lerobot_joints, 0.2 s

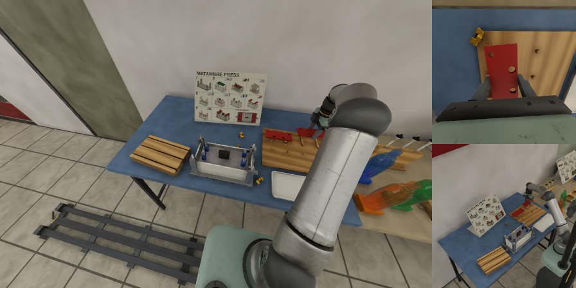R joints 17 44 -5 69 4 67 63, 642 -213 911, 0 0 -100, -100 -8 0, 58. Torso joints 441. Base. Head 12 50. Camera 9 166 1449, 63 14 -76, 22 -98 0
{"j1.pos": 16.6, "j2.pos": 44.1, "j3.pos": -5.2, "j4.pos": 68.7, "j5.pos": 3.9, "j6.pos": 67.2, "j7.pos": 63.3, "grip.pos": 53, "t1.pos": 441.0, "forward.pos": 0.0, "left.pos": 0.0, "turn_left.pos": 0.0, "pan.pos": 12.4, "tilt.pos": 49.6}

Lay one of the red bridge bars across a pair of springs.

{"j1.pos": 15.1, "j2.pos": 38.2, "j3.pos": -3.8, "j4.pos": 71.7, "j5.pos": 2.5, "j6.pos": 70.1, "j7.pos": 58.7, "grip.pos": 43, "t1.pos": 441.1, "forward.pos": 0.0, "left.pos": -0.1, "turn_left.pos": 0.0, "pan.pos": 12.4, "tilt.pos": 49.6}
